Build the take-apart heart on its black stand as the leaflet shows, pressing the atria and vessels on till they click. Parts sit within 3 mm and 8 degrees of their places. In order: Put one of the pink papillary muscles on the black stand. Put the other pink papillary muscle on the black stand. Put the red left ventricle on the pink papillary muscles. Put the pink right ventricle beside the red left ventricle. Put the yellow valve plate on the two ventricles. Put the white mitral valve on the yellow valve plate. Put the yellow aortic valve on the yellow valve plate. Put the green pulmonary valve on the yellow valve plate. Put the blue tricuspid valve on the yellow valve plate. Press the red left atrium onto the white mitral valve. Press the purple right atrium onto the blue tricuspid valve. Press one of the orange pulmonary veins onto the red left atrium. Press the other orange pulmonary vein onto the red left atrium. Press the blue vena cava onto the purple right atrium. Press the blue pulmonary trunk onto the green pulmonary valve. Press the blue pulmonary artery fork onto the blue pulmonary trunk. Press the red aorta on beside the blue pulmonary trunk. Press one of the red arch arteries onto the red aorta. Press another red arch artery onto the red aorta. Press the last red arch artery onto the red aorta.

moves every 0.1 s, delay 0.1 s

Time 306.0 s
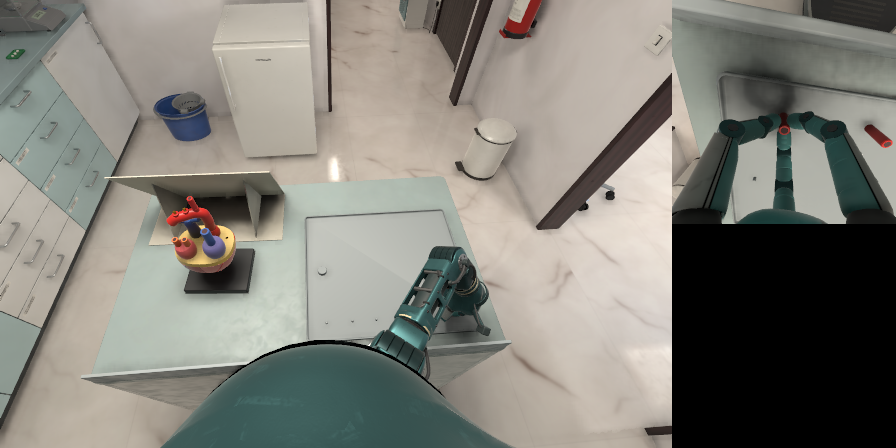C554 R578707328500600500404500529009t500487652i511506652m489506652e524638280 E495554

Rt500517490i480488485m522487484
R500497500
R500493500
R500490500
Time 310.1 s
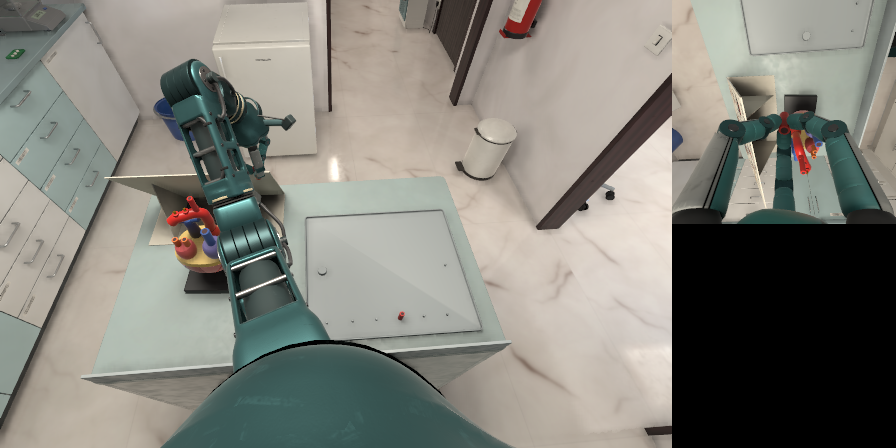C554 R454626378502600501453502412007t500488652i511506651m491505651e468605313 E495554

R440496483500485501500t500518490i480486486m519487487
R441500481500485501500i480486486m518487487
R447507481500486500500i480486486m518487487
R455513482500488500500i480486485m518487486
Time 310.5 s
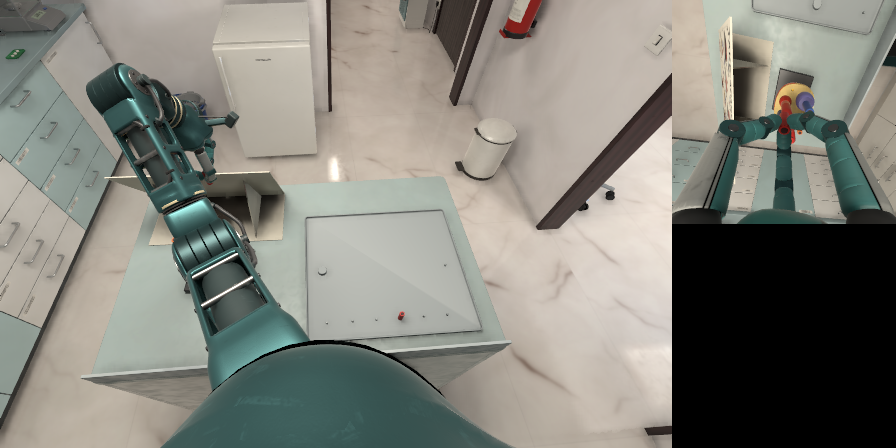C554 R431624373502600501472501404007t500488652i511506651m491505652e456601308 E495554

R469520487500492501500t500519489i479485484m520486485
R481524491500495501500t500518490i480486486m518486487
R493523496t500519489i479485484m520486486
R499518499t500518489i480486485m518487487
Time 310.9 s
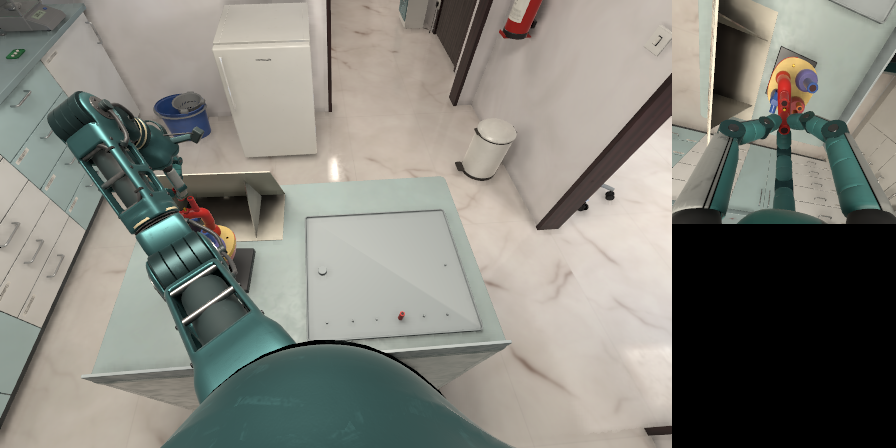C554 R414632366502600501487501401007t500488652i511506651m491505651e451602303 E495554

R501510501i480486486m518486487
Ri480486486m518486487
Ri480486485m518486487
Ri480485485m518486487
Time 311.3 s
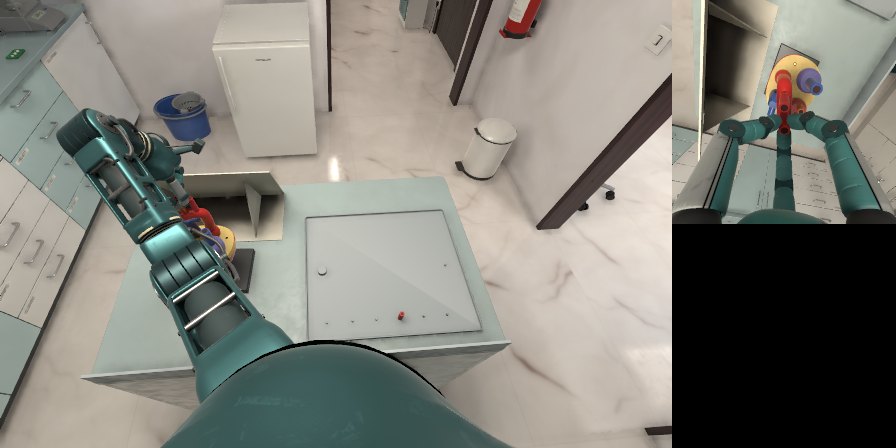C554 R413637365502600501488501401007t500488652i511506651m491505652e451605302 E495554

Ri480485485m518486487
R500501500499500500500i480485485m518486487
R500503500499500499500i480485485m518486487
R500503500i480485485m518486487
R500503500i480485485m518486487
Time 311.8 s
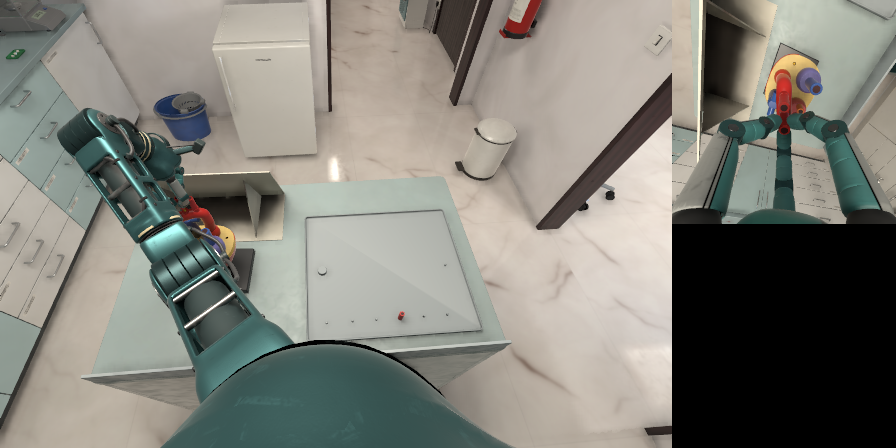C554 R413637365502600500488501401007t500488652i511506651m491505652e451604302 E495554

R500503500i480485485m518486487
R500504500i480485485m518486487
Ri480485485m518486487
Ri481485485m518486487
